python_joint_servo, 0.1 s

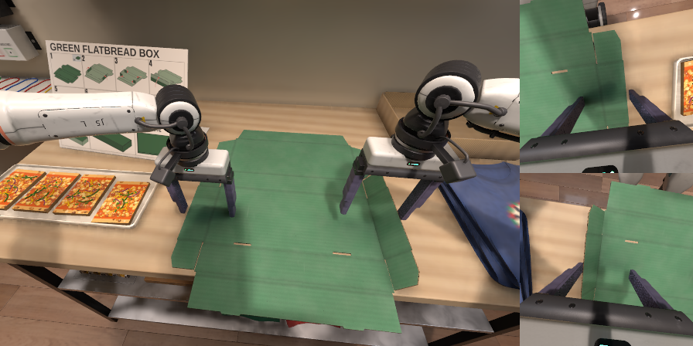R joints 93 46 -92 104 -87 89 -121, 455 -204 63, 0 2 -100, 2 100 2, 110. L joints 93 38 -100 101 -89 80 -118, 462 158 14, 1 -1 -100, 1 100 -1, 107. Torso joints 334. Base. Head 5 45. Camera 149 7 456, 71 6 -71, 9 -100 0
right.servo_j([1.631, 0.805, -1.611, 1.811, -1.521, 1.550, -2.117])
right.gripper.move(0.110)
left.servo_j([1.618, 0.661, -1.750, 1.758, -1.562, 1.399, -2.063])
left.gripper.move(0.107)
torso.move(0.334)
base.move(0.000, 0.000, 0.000)
head.move(0.088, 0.786)

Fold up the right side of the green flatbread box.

right.servo_j([1.620, 0.768, -1.602, 1.796, -1.510, 1.528, -2.101])
right.gripper.move(0.108)
left.servo_j([1.609, 0.635, -1.768, 1.743, -1.579, 1.405, -2.048])
left.gripper.move(0.108)
torso.move(0.333)
